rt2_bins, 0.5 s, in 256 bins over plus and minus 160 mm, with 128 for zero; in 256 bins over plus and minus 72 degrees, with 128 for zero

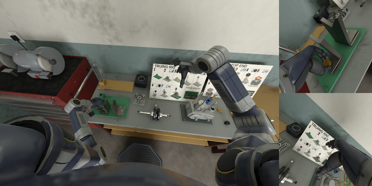R 510 -186 328, 0 0 -100, 100 0 0, 96, tips 15 -12 123, 21 106 124, 4 106 125, -13 107 122, -28 104 102. L 397 344 41, 0 0 -100, -88 47 -1, 21, tips 16 -29 124, 23 -65 125, 6 -65 125, -10 -43 56, -22 -42 51. Base. Camera 105 9 729, 56 6 -82, 11 -99 0

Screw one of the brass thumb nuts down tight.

0 128 128 128 128 128 128 0 128 128 128 128 128 128 128 128 128 128 128 128 128 128 128 128 127 127 128 128 128 240 127 132 131 129 125 129 128 125 130 128 128 128 128 128 128 128 128 128
